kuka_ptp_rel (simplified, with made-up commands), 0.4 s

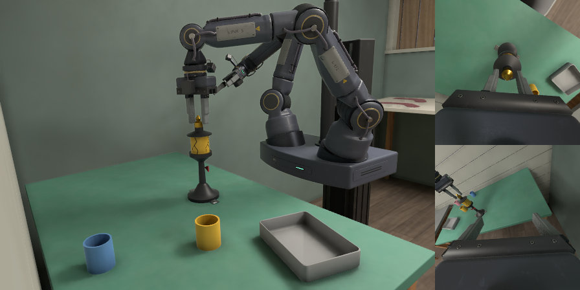R joints 59 -32 -25 129 48 77 85, 223 -378 295, 86 20 -46, 5 -95 -32, 110. L joints -26 46 0 57 -18 86 54, 551 30 239, 0 0 -100, -42 91 0, 38. Torso joints 435. Base. Camera 940 815 375, -48 -84 -24, -86 51 -5

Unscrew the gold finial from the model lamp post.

L: PTP_REL {A1 3.98, A2 0.23, A3 8.29, A4 0.25, A5 -5.63, A6 0.96, A7 -42.78}
